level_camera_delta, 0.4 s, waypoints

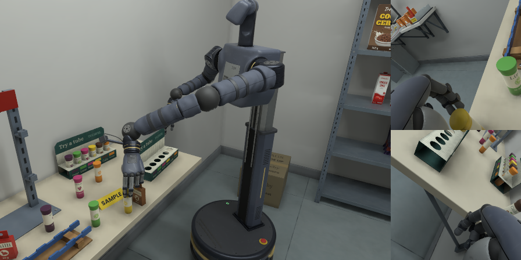R -134 660 1532, 0 100 0, -48 0 -88, 34, tips 15 13 124, 15 80 125, 7 43 75, -10 40 66, -21 39 59. L -223 610 850, -6 99 -14, -28 12 95, 28, tips 15 -24 125, 24 -67 126, 6 -67 125, -10 -40 65, -22 -39 59. Base. Camera 1502, 1 39 92, 100 -4 0

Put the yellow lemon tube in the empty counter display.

Rt500500500m500500499r500500500l500500500 L499477500500500500484t501487497i499506498m500506498r500500496l501500495 B500500500
